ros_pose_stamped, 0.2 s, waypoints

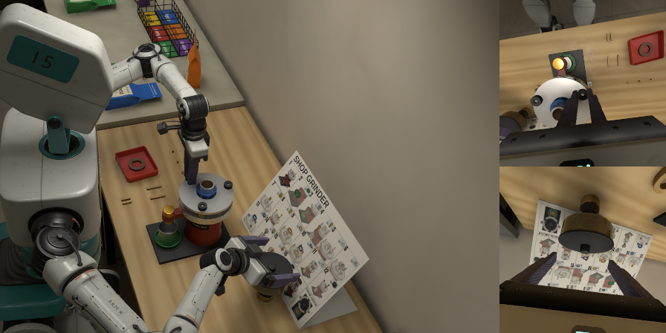R 602 -155 157, 78 33 -53, -39 92 0, 128. L 398 131 207, 0 0 -100, -17 99 0, 23. Base. Camera 171 -1042 1434, 23 68 -70, 97 -21 12
right_pose: {position: {x: 0.6025, y: -0.1548, z: 0.1571}, orientation: {x: -0.176, y: 0.857, z: 0.098, w: 0.475}}
right_gripper: {position: 0.1276}
left_pose: {position: {x: 0.3982, y: 0.1307, z: 0.2072}, orientation: {x: -0.086, y: 0.996, z: 0.000, w: 0.000}}
left_gripper: {position: 0.0226}
base: {forward: 0.0000, left: 0.0000, turn_left: 0.000}

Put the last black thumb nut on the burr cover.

right_pose: {position: {x: 0.6027, y: -0.1547, z: 0.1569}, orientation: {x: -0.174, y: 0.859, z: 0.100, w: 0.472}}
left_pose: {position: {x: 0.3982, y: 0.1307, z: 0.2052}, orientation: {x: 0.166, y: 0.986, z: 0.000, w: 0.000}}
left_gripper: {position: 0.0000}
base: {forward: 0.0002, left: 0.0001, turn_left: 0.001}
